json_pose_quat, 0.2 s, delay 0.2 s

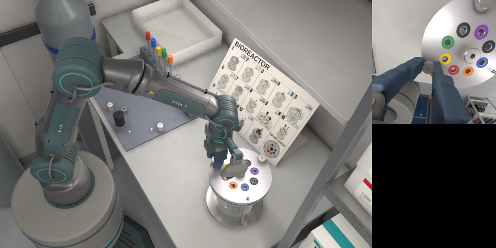R 317 -407 207, 0 0 -100, -52 -85 0, 24. Base. Camera -248 -668 1223, 50 34 -80, 56 -83 0
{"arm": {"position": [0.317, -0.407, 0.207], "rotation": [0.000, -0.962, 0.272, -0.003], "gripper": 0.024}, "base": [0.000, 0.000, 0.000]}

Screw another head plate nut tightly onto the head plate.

{"arm": {"position": [0.315, -0.406, 0.206], "rotation": [0.000, -0.936, 0.351, -0.002], "gripper": 0.015}}
